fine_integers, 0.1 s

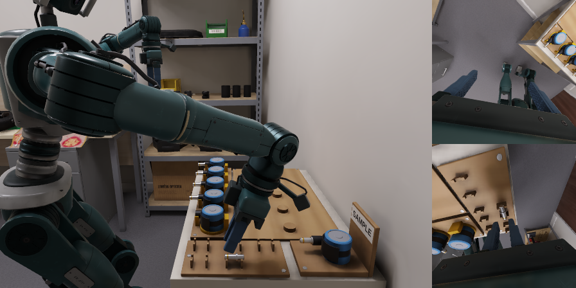R 315 -468 52, -34 17 -93, -42 -91 -1, 20. L 331 217 301, 0 0 -100, 0 -100 0, 110. Base. Camera 104 -907 387, 37 89 -28, 92 -39 -2
31543,-46792,5223,-29277,6444,5686,2043,33061,21707,30101,31412,10,-7,11000,0,0,0

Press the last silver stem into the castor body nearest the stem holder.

31494,-47154,5132,-29308,6483,5668,2043,33058,21711,30100,31414,7,-8,11000,8,-5,0
